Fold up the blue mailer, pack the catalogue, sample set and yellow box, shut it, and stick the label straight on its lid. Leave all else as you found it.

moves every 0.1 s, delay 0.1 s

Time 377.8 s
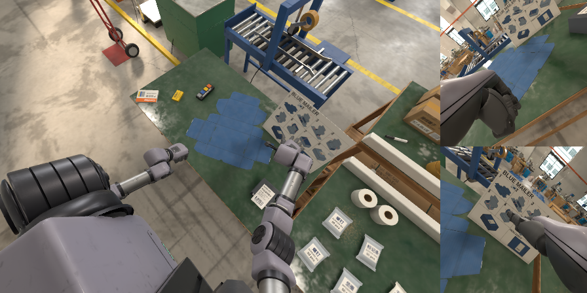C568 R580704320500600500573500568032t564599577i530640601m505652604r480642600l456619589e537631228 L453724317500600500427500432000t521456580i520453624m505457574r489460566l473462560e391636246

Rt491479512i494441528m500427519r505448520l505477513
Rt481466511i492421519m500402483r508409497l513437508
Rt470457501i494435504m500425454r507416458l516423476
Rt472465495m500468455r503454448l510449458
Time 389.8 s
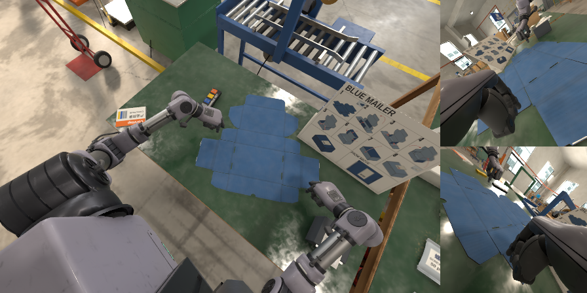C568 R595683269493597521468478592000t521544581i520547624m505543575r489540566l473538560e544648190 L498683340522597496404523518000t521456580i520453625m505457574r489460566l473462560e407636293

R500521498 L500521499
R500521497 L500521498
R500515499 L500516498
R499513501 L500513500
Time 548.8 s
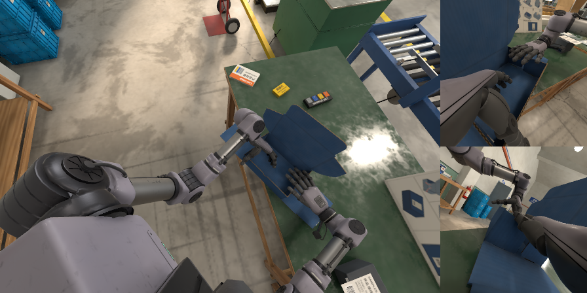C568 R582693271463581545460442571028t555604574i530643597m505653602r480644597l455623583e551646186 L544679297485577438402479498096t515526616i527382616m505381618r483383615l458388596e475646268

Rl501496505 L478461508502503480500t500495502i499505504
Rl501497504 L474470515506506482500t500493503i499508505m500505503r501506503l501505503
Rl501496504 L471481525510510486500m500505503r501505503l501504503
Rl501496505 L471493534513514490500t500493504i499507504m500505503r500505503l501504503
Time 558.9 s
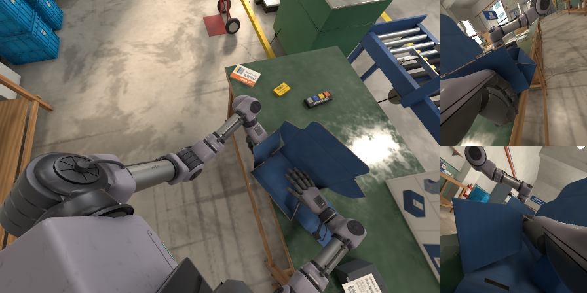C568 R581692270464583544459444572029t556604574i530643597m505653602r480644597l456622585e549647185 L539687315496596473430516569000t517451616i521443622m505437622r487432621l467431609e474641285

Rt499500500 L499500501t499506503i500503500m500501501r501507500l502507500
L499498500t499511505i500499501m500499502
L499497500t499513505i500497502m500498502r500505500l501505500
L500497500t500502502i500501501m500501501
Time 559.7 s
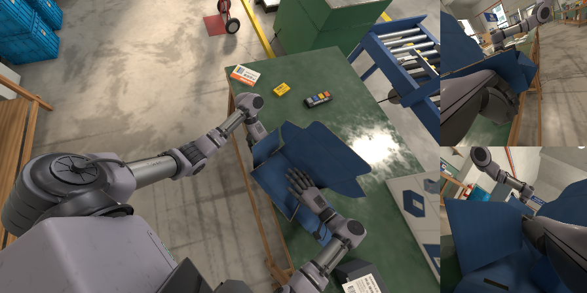C568 R581692270465583544459444572028t555604574i530643597m505653602r480644597l456622585e549647185 L539685316492595469430517570000t515453619i521446623m505445622r488444622l470443609e477638289

Lt502493496i499509497m500502500r500503500
Lt501500500i500505499m500500501r500502500l501503500
Lt500507502i500501500m500499501r500502500
Lt500510503i500499501m500498502r500502500
hold
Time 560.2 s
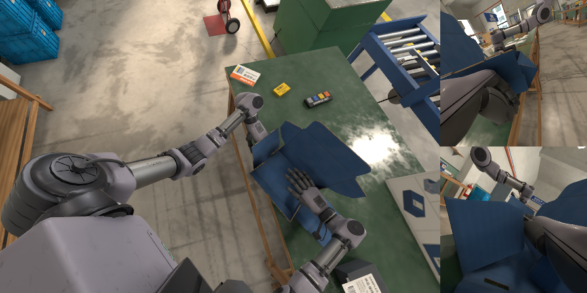C568 R581692270465583544459444572029t555604574i530643597m505653602r480644597l456622585e549647185 L538684316492595469430517570000t515455620i521446624m505445623r489447622l471447609e476639289

Lt501496499i500504499m500501500
Lt503479491i499512495m500506497
L501500500t505469483i499518491m500509495
L502499500t504478488i499513493m500506497
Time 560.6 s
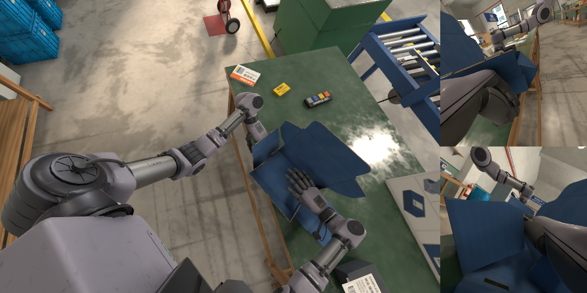C568 R581692270465583544459444572029t555604574i530643597m505653602r480644597l456622585e549647185 L538684316492595469430517570000t515456620i521448624m505446624r489449622l471447609e476639289

Lt503488494i499509496m500502499
Lt502497499i500505498m500500501
Lt501505502i500501500m500498501
Lt500510503i500498501m500497501
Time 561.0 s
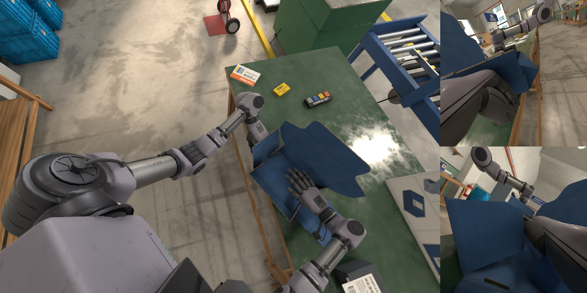C568 R581692270465583544459444572029t555604574i530643597m505653602r480644597l456622585e549647185 L539684316492595469430517570000t515454620i521447624m505447624r489449622l471447609e477638289

L495501506500499500500t500510502i500497501m500497501r500499500l500499500
L487502516500498500500t500508502i500496501m500497501r500496500l499497500
L480502523500496500500t500508502i501492501m500494501r499492500l499495500
L477500526500494500500t500507502i501492501m500494501r499492500l498491500
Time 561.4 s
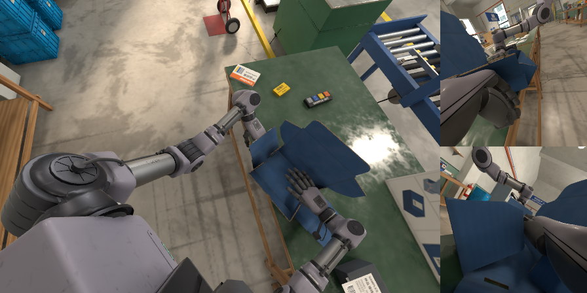C568 R581692270465583544459444572029t555604574i530643597m505653602r480644597l456622585e549647185 L535685320492595469429517568006t515465622i521443626m505443625r489446622l470445609e475638292

L475497525500493500500i501494500m500495500r499491500l499494500
L473494525500492500500i500497500m500497500l499494500
R499497500 L473487516500490500500t500502501i500498500m500497500r500495500l499495500
R499490500 L476478501500489500500t500502500i500498500m500497500
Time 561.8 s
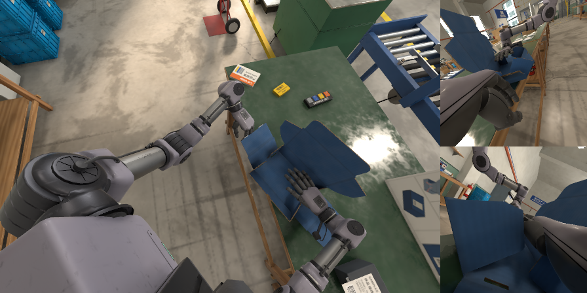C568 R581692270465583544459444572029t556604574i530643597m505653602r480644597l456622585e549647185 L524682331496595468421517559019t515470624i522436626m505437625r488437622l469437609e464638298

R500483498 L478473490500488500500t500502500i500498499m500497500r500497500l499496500
R501478496 L479471487500487500500i500498499m500497500
R500474494 L478470487499487500500t500502500r500498500l499498500
R500472492 L478470488499487500500t500505500i500495500m500495500r500495500l499495500
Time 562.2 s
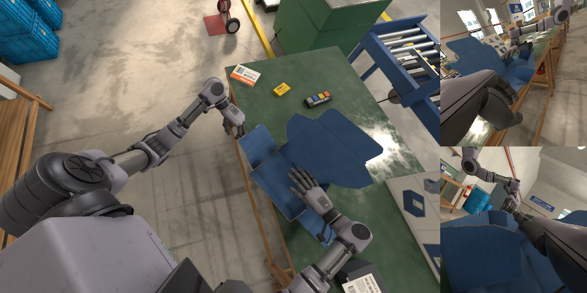C568 R581684269465583544459444572029t556604574i530643597m505653602r480644597l456622585e548648183 L515670328502595469411516544024t515473624i522433625m505433625r487433622l468432609e443642297

R499479494 L485479491499490500500t500508500i501492500m500492500r499492500l498492500
L494491495t501510500i501490500m500490500r499490500l498490500
R501498500 Lt501511500i501489500m500489500r499489500l498490500
Lt500512500i501489500m500489500r499489500l498490500
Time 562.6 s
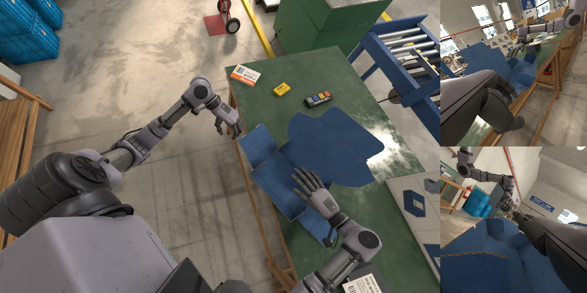C568 R581677267464583544459444572029t556604574i530643597m505653602r480644597l456622585e548648179 L510663324505595469407516533043t515482624i523424625m505424625r487424622l466423609e427640298

Lt500512500i501489500m500489500r499489500l498493500
Ll499495500
hold
R501500501 L500500500t500502500
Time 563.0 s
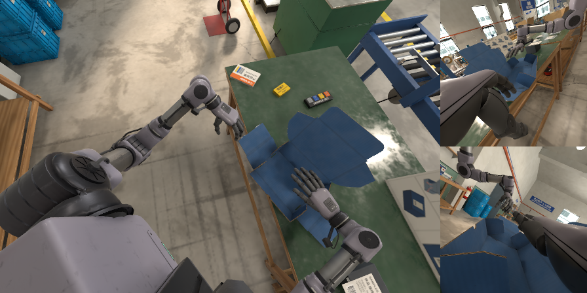C568 R581677267464582544459444572029t556604574i530643597m505653602r480644597l456622585e549648179 L510663324505595468407516533068t515494624i524412625m505412625r486412622l464413609e427640298

Lr500499500l500498500
hold
hold
R504499506494498494500 L512499484494493497500t500501500i500498500m500498500r500499500l500498499
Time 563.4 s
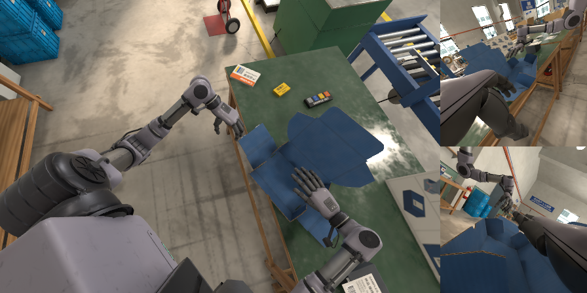C568 R581677267464582544459444572029t556604574i530643597m505653602r480644597l456622585e549648179 L510663324505595468407516533070t515496624i524411625m505411625r485411622l463412609e427640298

R509499512488495488500 L524499469489486494500i500499500m500499500
R511498515486494486500 L528499464487483493500t500504500i500496500m500496500r500496500l499495498
R511499515486494486500 L528498464487483493500t500501500i500499500m500499500r500499500l499497499
R510500515485495486500 L527498463487483493500t500504500i500496500m500496500r500496500l499494498
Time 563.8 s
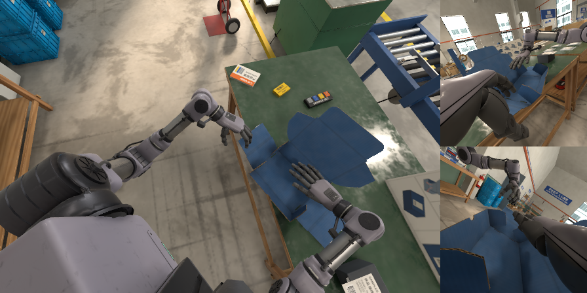C568 R585677271476593527447464577029t556604574i530643597m505653602r480644597l456622585e549646190 L520662312520588457404527511075t515498624i525409625m505408626r485408622l463412609e427645289

R510499515485495486500 L527499463487483493500t500501500i500499500m500499500r500499500l499496499
R509499515486494486500 L527499463487484493500t500504500i500496500m500496500r500496500l499494498
R509499514486495487500 L526499465488485494500t500506500i501493500m500493500r499494500l499494497
R505499508491497492500 L516499479493491496500t500509500i501491500m500490500r499491500l498493497
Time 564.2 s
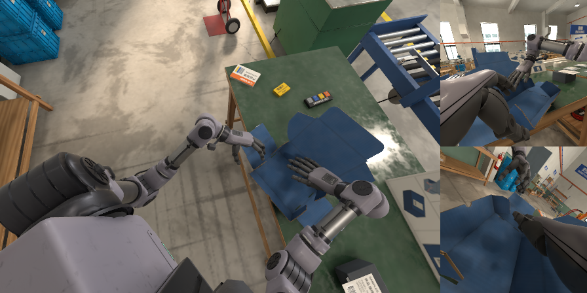C568 R590677277495600505436493576029t556604574i530643597m505653602r480644597l456622585e548640208 L533661295541575448409536481081t515502624i525405625m505405626r485405622l462406607e434653265

R501499503 L505500494t500510498i501492499m500489499r499489499l498492496
L499501501500499500500t500510497i501491497m500490498r499489497l498490494
Lt500511495i501490495m500490496r499489496l498489493
L500500499t500512495i501489494m500489494r499491495l498493495
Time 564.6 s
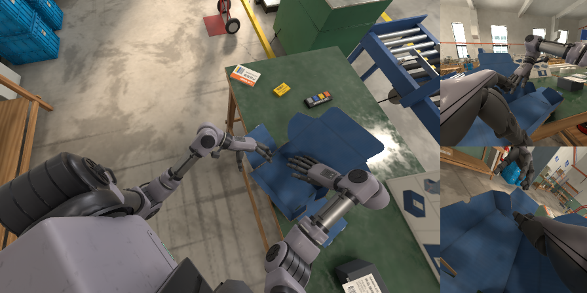C568 R591677278500600500434500575029t556604574i530643597m505653602r480644597l456622585e547637214 L536661292546572448411537474096t515514622i526393623m505392624r484391620l460398603e438654255

Lt500510495i501490494m500490494r499491494l498490493
Lm500494496
hold
Ll499497497 B499500491
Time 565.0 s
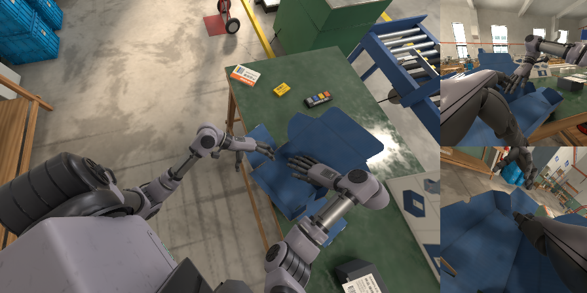C568 R591677278500600500434500575029t556604574i530643597m505653602r480644597l456622585e547637214 L536661292546572448411537474096t515524617i527382617m505381618r483381614l458388596e438654254

B497498475
B495496461
B495495457
Ll499497497 B496496465
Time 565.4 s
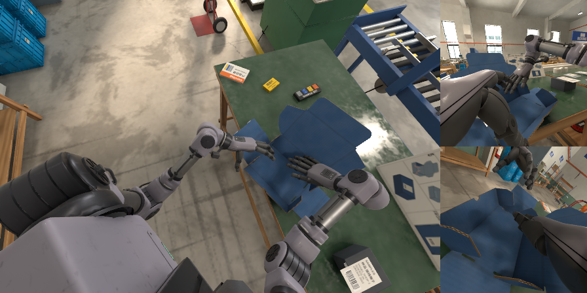C568 R591677278500600500434500575029t556604574i530643597m505653602r480644597l456622585e547637216 L536661292546572448411537474096t515524617i527381617m505381618r483381613l458389597e437654254

B498498482
R499500502
hold
hold
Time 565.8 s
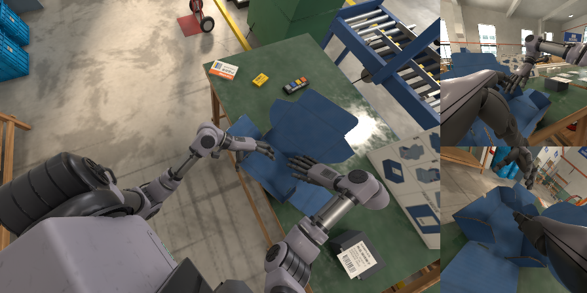C568 R591677278499600500434500575029t556604574i530643597m505653602r480644597l456622585e547637214 L536661292545572448411537474096t515524617i527381617m505381618r483381613l458389597e438654254

hold
hold
Rt507495503i500497504m500499502
Rt522473517i499488513m500490510r500496505l500499501
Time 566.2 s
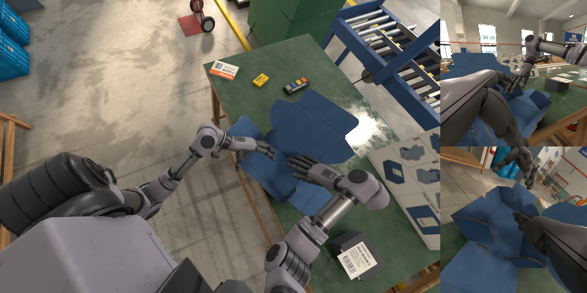C568 R591677278500600500434500575029t556604574i530643597m505653602r480644597l456622585e547637214 L536661292546572448411537474096t515524617i527381617m505381618r483381613l458389597e438654254

Rt517443535i497479519m500476518r502486513l501498504
Rt488419545i497472520m500464519r502479517l502490511
Rt442411533m500465513r503475516l504483516
Rt444438514i498484508r502482510l504484513
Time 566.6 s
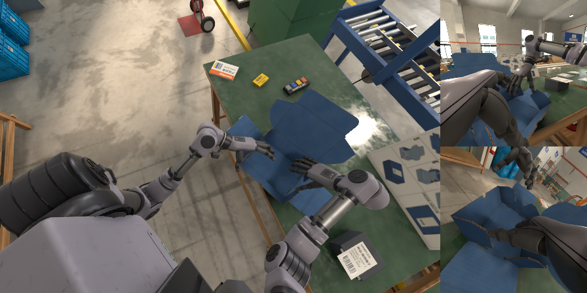C568 R591677278500600500434500575068t566536617i527617619m505622622r482627612l457616593e547637214 L536661292546572448411537474096t515524617i527381617m505381618r483381613l458389597e438654254

Rt467468500r502483507
Rt487488497m500497500
hold
Rt496498499r500499500
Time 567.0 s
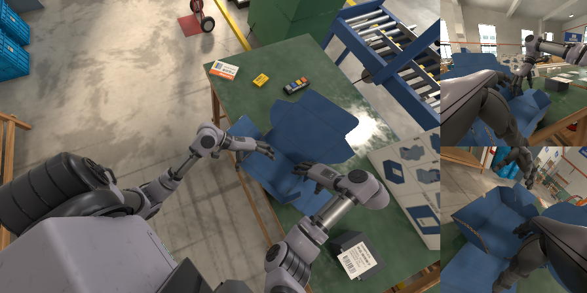C568 R591677278500600500434500575096t518489624i526606624m505606625r484607622l461600604e547637214 L536661292546572448411537474096t515524617i527381617m505381618r483381613l458389597e438654254

R499503501
R495516504
R491528507
R493528506
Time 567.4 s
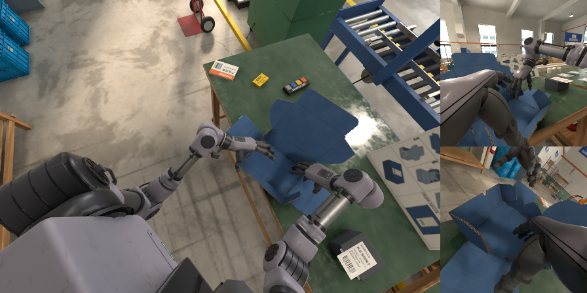C568 R590682280499600500434500575096t515488623i526606624m505606625r484607621l461600604e546638214 L536661292546572448411537474096t515524617i527381617m505381618r483381613l458389597e438654254

R497524502500499499500
R500520500
R500518500
R500512499
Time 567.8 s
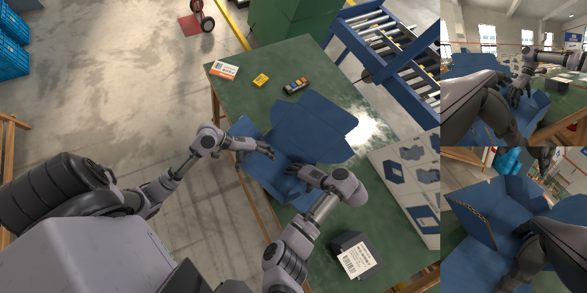C568 R588691281500600500433500575096t515488623i526606624m505606624r484607621l461600604e545638215 L536661292546572448411537474096t515524617i527381617m505381618r483381613l458389597e438654254

hold
R499510499m500499502
hold
Rt499501500m500500503
hold
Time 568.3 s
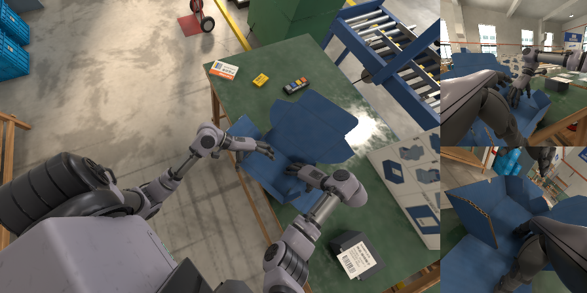C568 R588692281499600502433498574096t516487623i526606624m505607623r484607621l461600604e546638215 L536661292546572448411537474096t515524617i527381617m505381618r483381613l458389597e438654254

Rm500500503
Rm500500503
hold
Rt498501500 L499499501
hold
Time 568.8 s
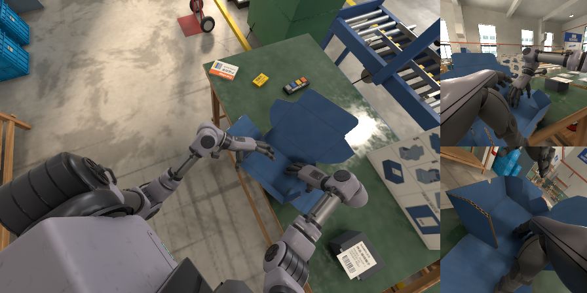C568 R589692281499600503433497574096t516488623i526606624m505607625r484607621l461600604e546638214 L536661291546572448411537474096t515524617i527381617m505381618r483381613l458389597e438654254

Rt498502500
Rt498504500m500499502
hold
Rt498505501
hold
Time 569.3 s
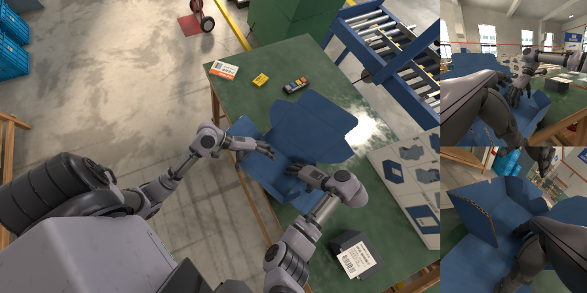C568 R589692281499600503433497574096t516488622i526606624m505608625r484607621l461601604e546638214 L536661292546572448411537474096t515524617i527381617m505381618r483381613l458389597e438654255

Rm500497502 L499502500
L501515499500501499500
Rl500501499 L503529498500503499500
L504535497500503499500
Rm500497502 L505533498501503500500
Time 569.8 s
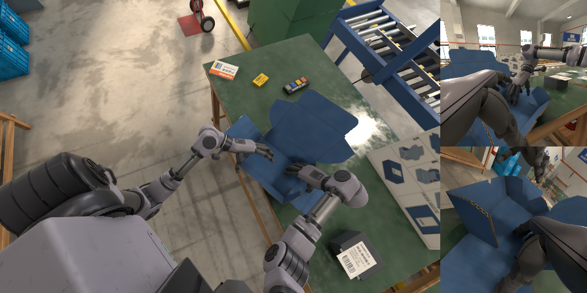C568 R589692281499600503433497574096t515488622i526606624m505607625r484607621l461601604e546638214 L537667291545571447411538476096t515524617i527381617m505381618r483381613l458389596e438654254

L512523505500505503500
L519512513499507508500
Rm500496502 L521506514498508515500
L518506511498508521500
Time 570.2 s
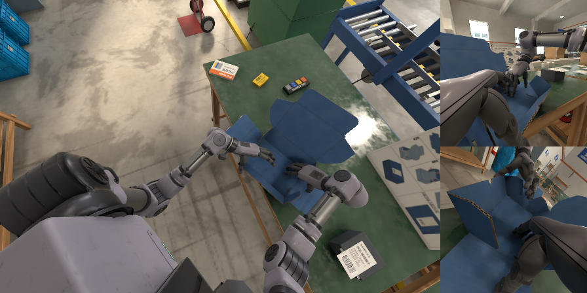C568 R589692281499600503433497574096t515489622i526606624m505607625r484607621l461599605e546638214 L542678292537573443407534483096t517525617i527381617m505381618r483381613l458389596e446653259

L512507506498507523500
R497511497 L506508502498505524500t495502499
R497511497497501499500 L500510500498502525500t495502499
L498510499498501524500
